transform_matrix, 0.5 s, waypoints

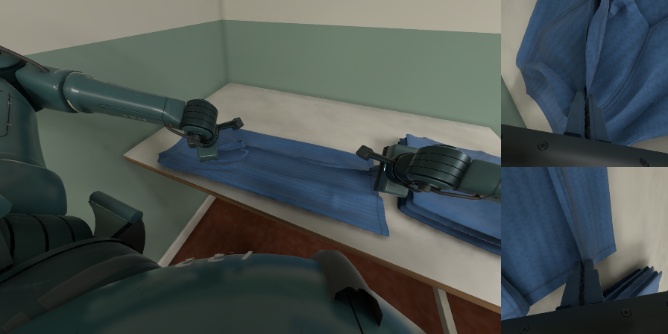R 543 -162 33, 67 5 -74, 74 6 67, 3. L 424 317 48, 44 36 -82, -67 -47 -57, 3. Base. Head 24 46. Camera 103 33 389, 64 28 -72, 40 -91 0
right matrix: -0.072 0.741 0.668 0.543 0.997 0.056 0.045 -0.162 -0.004 0.669 -0.743 0.033; gripper: 0.003
left matrix: 0.595 -0.672 0.441 0.424 -0.803 -0.471 0.365 0.317 -0.037 -0.571 -0.820 0.048; gripper: 0.003
base: 0.000 0.000 0.000
head: 0.417 0.801

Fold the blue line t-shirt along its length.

right matrix: -0.071 0.720 0.690 0.539 0.997 0.059 0.041 -0.162 -0.011 0.692 -0.722 0.031; gripper: 0.005
left matrix: 0.596 -0.650 0.472 0.415 -0.803 -0.484 0.347 0.318 0.002 -0.586 -0.810 0.044; gripper: 0.006
